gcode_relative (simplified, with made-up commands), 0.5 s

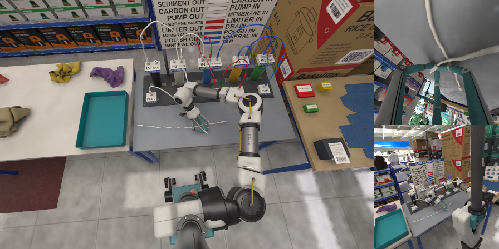R 464 -179 771, -49 -42 -77, 65 -76 0, 6, tips 0 -15 199, 3 6 196, -6 5 197. Base. Camera 157 -14 1737, 35 -6 -93, -16 -99 0

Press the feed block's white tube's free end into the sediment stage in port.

G91 G1 X3.1 Y1.3 Z44.4 A-1.6 B-6.2 C-1.4 S23.4
M100 (thumb) 0.0 6.9 -2.8
M100 (index) -8.1 -4.6 -4.9
M100 (middle) 7.9 -4.8 -5.5
